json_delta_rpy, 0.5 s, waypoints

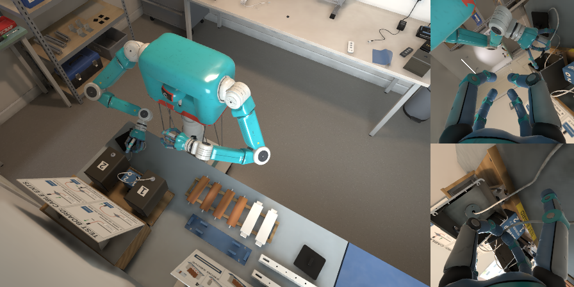R 380 -137 92, 87 13 -48, -23 96 -17, 2, tips 0 -8 110, 81 0 119, 0 8 111, -81 0 119. L 289 53 284, 5 -99 -13, -20 12 -97, 29, tips 0 21 123, 22 0 123, 0 -21 123, -22 0 123. Base. Camera 773 596 1337, -46 -26 -85, -51 86 2

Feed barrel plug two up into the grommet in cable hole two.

{"right": {"position": {"x": 12.2, "y": -18.1, "z": 14.6}, "rotation": {"roll": 9.2, "pitch": -18.9, "yaw": -8.8}, "grip": 0.00, "thumb": {"thumb_x": 0.0, "thumb_y": 2.3, "thumb_z": -1.6}, "index": {"index_x": 0.1, "index_y": 0.0, "index_z": -0.1}, "middle": {"middle_x": 0.0, "middle_y": -3.4, "middle_z": -3.1}, "ring": {"ring_x": -0.1, "ring_y": 0.0, "ring_z": -0.1}}, "left": {"position": {"x": 0.1, "y": 0.0, "z": -0.1}, "thumb": {"thumb_x": 0.0, "thumb_y": 0.1, "thumb_z": 0.0}, "index": {"index_x": 0.2, "index_y": 0.0, "index_z": 0.0}, "middle": {"middle_x": 0.0, "middle_y": -0.7, "middle_z": 0.1}, "ring": {"ring_x": -0.7, "ring_y": 0.0, "ring_z": -0.1}}}
